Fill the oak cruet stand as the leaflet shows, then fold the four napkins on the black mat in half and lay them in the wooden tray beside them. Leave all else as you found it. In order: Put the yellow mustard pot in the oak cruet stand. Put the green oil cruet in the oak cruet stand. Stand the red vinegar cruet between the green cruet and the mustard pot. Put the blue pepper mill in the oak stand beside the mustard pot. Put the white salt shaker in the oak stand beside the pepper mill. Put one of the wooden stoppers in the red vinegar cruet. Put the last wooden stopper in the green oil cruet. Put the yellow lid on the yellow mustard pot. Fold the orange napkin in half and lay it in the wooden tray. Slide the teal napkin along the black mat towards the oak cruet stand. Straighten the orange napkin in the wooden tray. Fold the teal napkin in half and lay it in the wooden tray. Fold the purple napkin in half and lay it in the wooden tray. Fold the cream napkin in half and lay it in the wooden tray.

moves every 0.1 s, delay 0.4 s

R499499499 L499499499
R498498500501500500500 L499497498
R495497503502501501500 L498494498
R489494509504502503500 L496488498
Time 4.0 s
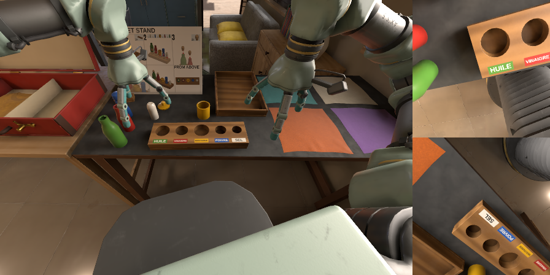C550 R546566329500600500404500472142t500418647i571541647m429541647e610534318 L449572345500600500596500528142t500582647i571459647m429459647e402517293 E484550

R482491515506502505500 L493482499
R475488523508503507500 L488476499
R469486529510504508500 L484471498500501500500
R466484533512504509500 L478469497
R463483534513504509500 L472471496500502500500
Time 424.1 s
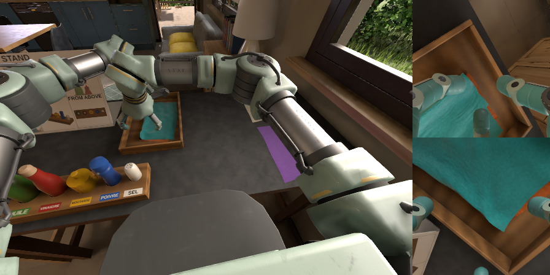C548 R445593352475591535508537408122t500430647i559534648m441534647e532542330 L429594403489584553487446583036t500526647i523487647m477487647e409542306 E490548

R549495494495499494500 L515504493500501496500
R549496495495500495500 L519507491500501495500
R549497495495500495500 L522508490500501495500
R549497496495500495500 L524510489500501495500
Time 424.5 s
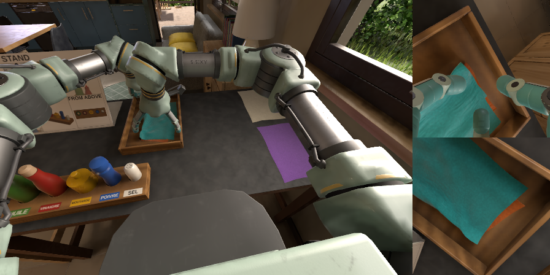C548 R461591350480593530511532406142t500418646i571541646m429541646e544538332 L432595402493585553487447584036t500526647i523487647m477487647e408543306 E490548

R548497496495499495500 L525511488499501495500
R548497495495499495500 L524512488499501495500
R548497495495499495500 L524512488499502494500
R548497495495500495500 L520511490500502495500
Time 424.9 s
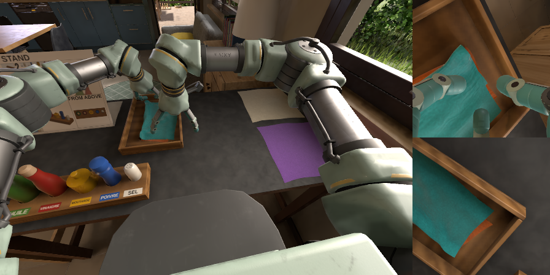C548 R476590349485596525513526404142t500418647i571541646m429541646e557536332 L438598400498585553485448584036t500526647i523487647m477487647e407545306 E490548

R548497496495500495500 L516511492500501496500
R547497496495500495500 L510511494
R546498496495500495500 L506511496
R541498496495500496500 L503510498
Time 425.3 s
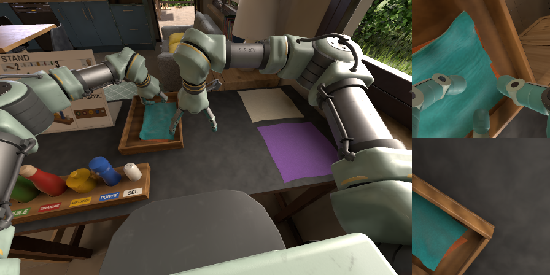C548 R492590348490598519515521403142t500418647i571541646m429541646e569535330 L446602397504585552483449585036t500526647i523487647m477487647e406548306 E490548

R535498496496500497500 L501508498
R526498497497500497500 L500506499
R518498497 L500504498
L499502499
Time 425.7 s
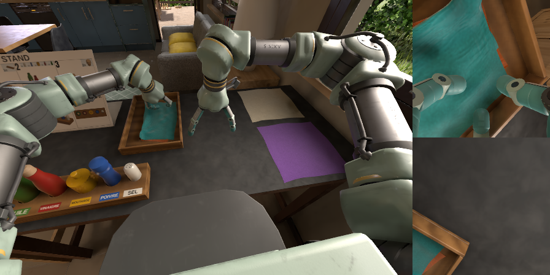C548 R507589347495599514516514402142t500418647i571541646m429541647e580533327 L449606395506585552482450585036t500526647i523487647m477487647e406550306 E490548

hold
hold
hold
hold
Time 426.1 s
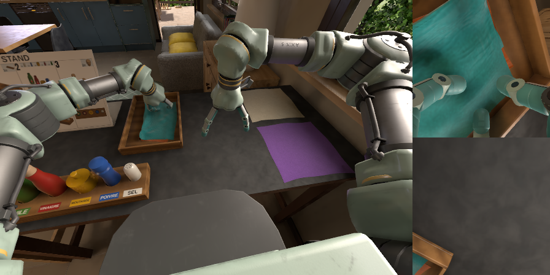C548 R515589346498599511517511402142t500418647i571541646m429541647e585533325 L449608395506585552482450585036t500526647i523487647m477487647e406552306 E490548

hold
hold
R499499499
hold
R499499499
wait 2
L499499498
L499501498
L499502498
L499503499
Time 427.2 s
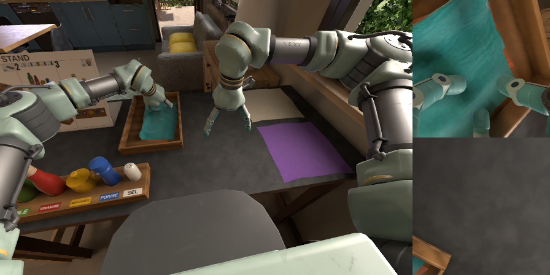C548 R516589346498599511517511402142t500418647i571541646m429541647e585533325 L449608395506585552482450585036t500526647i523487647m477487647e406552306 E490548

L498502499
L496501498
L495500498
L493499497
L493499497
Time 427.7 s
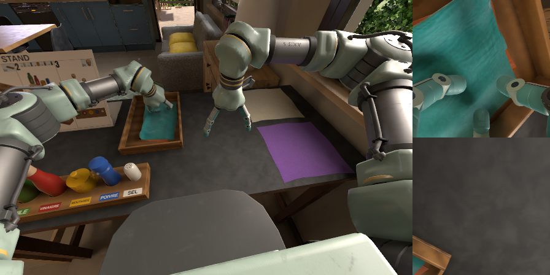C548 R516589346498599511517511402142t500418647i571541646m429541647e585533325 L448610395506585552482450585036t500526647i523487647m477487647e406552306 E490548

L493499497
L494499498
L495498498
hold
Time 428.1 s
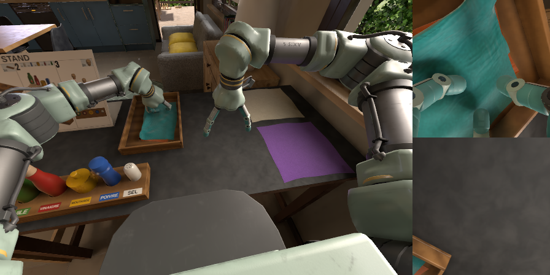C548 R516589346498599511517511402142t500418647i571541646m429541647e585533325 L447610395506585552482450585036t500526647i523487647m477487647e405553305 E490548

hold
hold
hold
L500499499
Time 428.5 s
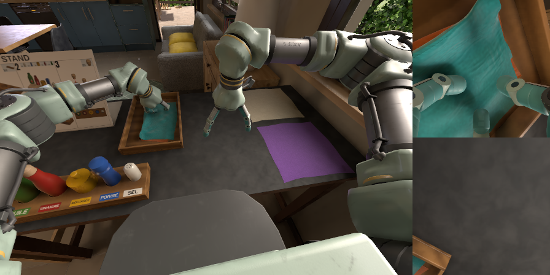C548 R516589346498599511517511402142t500418647i571541646m429541647e585533325 L445610395506585552482450585036t500526647i523487647m477487647e403553304 E490548

L500500499
hold
L499501499
L498500498
L496500498
L495499498
L495499498
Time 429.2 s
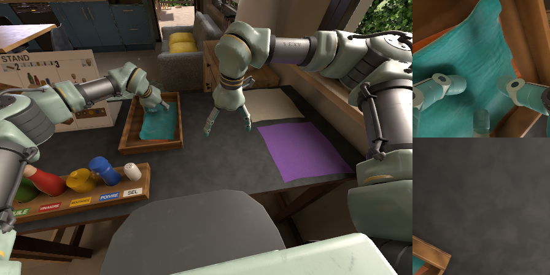C548 R516589346498599511517511402142t500418647i571541646m429541647e585533325 L445610395506585552482450585036t500526647i523487647m477487647e403553304 E490548

L495499498
L495499497
L496499498
L497499498
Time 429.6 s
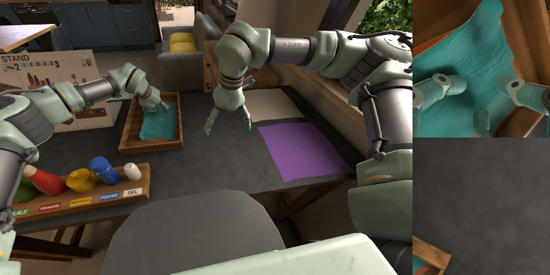C548 R516589346498599511517511402142t500418647i571541646m429541647e585533325 L444610395506585552482450585036t500526647i522487647m477487647e403553304 E490548

hold
hold
hold
R498498499t500505500i496498500m504498500
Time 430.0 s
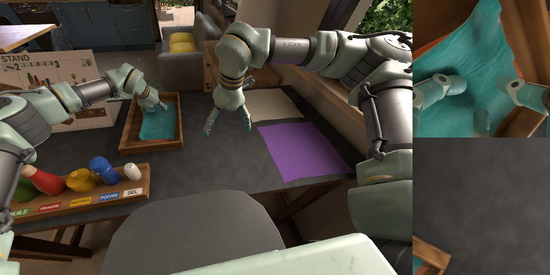C548 R516589346498599511517511402142t500418647i571541646m429541647e585533325 L442611394506585552482450585036t500526647i522487646m477487647e402553303 E490548

R495498499t500512500i489494500m511494500 L500498498
R490498499501500501500t500512500m510494500 L500497499
R486498500t500510500i490494500m509494500 L499496499
R482498500502500501500t500506500i490494500m509494500 L500494499
R479498500503500501500t500505500i490494500m510494500 L500493499
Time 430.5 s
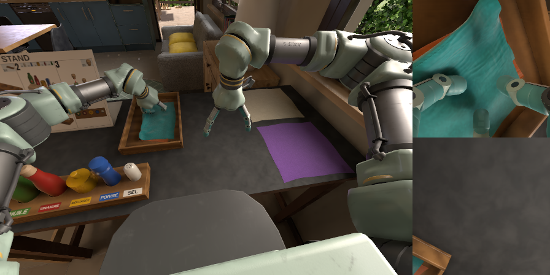C548 R515589346498599511517511402142t500421647i569540647m431540647e585533325 L442611394506585552482450585036t500526647i522487646m477487647e401553303 E490548

R477498500503500502500t500505500i490494500m510495500 L500492499
R476498500503500502500t500506500i490494500m510495500 L500491499
R476498500503500502500t500507500i490494500m510495500 L500490499500500501500
R476498500503500502500t500508500i490494500m510494500 L500489499
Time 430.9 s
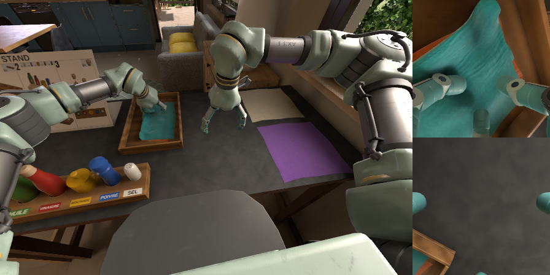C548 R511589346498599512516512402114t500434647i555532647m444532647e581532327 L442610394506585552482450585036t500526647i522487647m477487647e401553303 E490548

R476498501503500502500t500509500i490494500m510494500 L500490499
R476498501503500502500t500509500i490494500m510494500 L500490499500500501500
R476498501503500502500t500509500i489494500m510494500 L499491500
R476498500503500502500t500509500i489494500m511494500 L498491500500500501500
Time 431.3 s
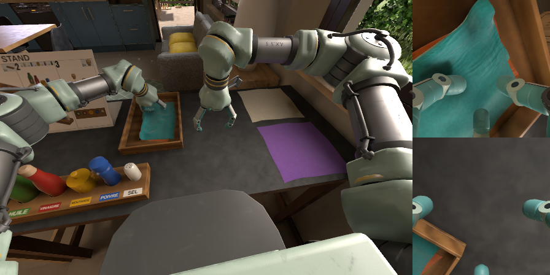C548 R503588347496599515516516403091t500441647i544525647m456526647e575533329 L442607394506585552482450585036t500526647i522487647m477487647e402551303 E490548

R477498500503500502500t500512500i489494500m511493500 L497492501500500501500
R477498500504500502500t500512500i495497500m510494500 L496492501500500502500
R477498501t500513500i495497500m505497500 L495493502
R477499501503500502500t500513500i497498500m504498500 L494493502501499502500
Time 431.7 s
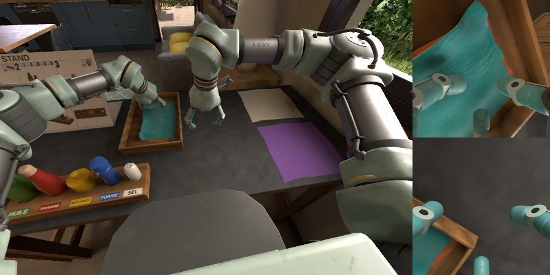C548 R495588347494598518516519403066t500452647i532518647m467519647e568533330 L441605394505586552483450585036t500526647i522487647m477487647e402549303 E490548

R476499501503500502500t500503499i495497499m504497499 L494494502
R476500501503500502500t500505498i491495497m509495497 L494494502501499502500
R476500501503500502500t500502499i498499499m501499499 L493494502500499502500
R477500501503500502500t500507499i496498498m504498498 L493494502500499502500
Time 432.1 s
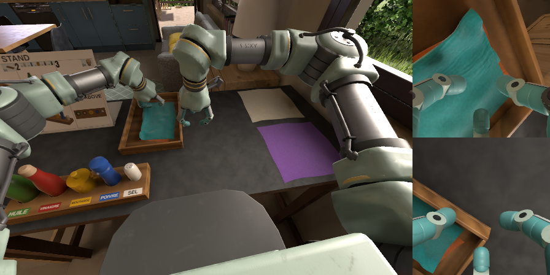C548 R488588348492597521515523404043t500467647i524514647m477513647e562533331 L440603395504586552483450585036t500526647i522487647m477487647e403548304 E490548

R477500501503501502500t500508499i495497498m505497498 L494494502500499502500
R477501501503501502500t500498501i503501501m497502501 L494494502
R477501501503500502500t500499501i505503502m495503502 L494494502501500502500
R477501501503500502500 L493494502501499502500
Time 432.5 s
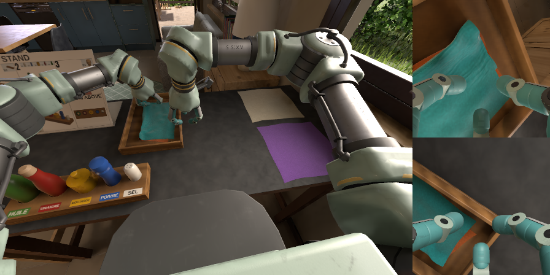C548 R480588349490596524515526405030t500473646i518510645m482510645e555533331 L438601396501585552484449584036t500526647i523487647m477487647e403547304 E490548

R477500501503500502500 L493494503501499502500
R477500501503500502500 L494494502500499502500
R477500501503500502500 L494495502500500502500
R477501502503500502500 L494496502500500502500
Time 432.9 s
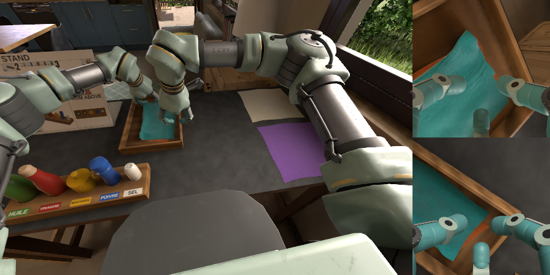C548 R472589350488595527514529405031t500475646i520511646m480511646e549534332 L436600397500585552484448584036t500526647i523487647m477487647e403546304 E490548

R477501502503500502500 L494497502501499502500
R477500502503501502500 L494497502501499502500
R477500501503501502500 L495498502501499502500
R477500501503500502500 L495498502500500502500
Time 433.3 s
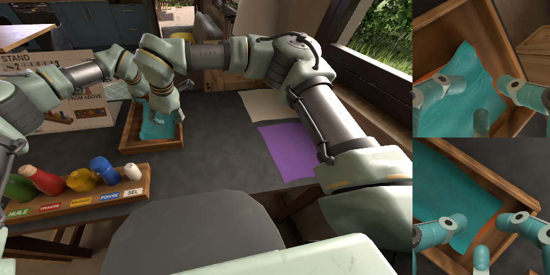C548 R464589350486594530513532406033t500475646i522512646m479512647e542535331 L433599399497585553484448584036t500526647i523487647m477487647e404545304 E490548

R478501501503500502500 L495499502500500502500
R479502501503500502500 L494500502500500502500
R480503501503500502500 L495500502500500502500
R482505501 L495501502500500502500
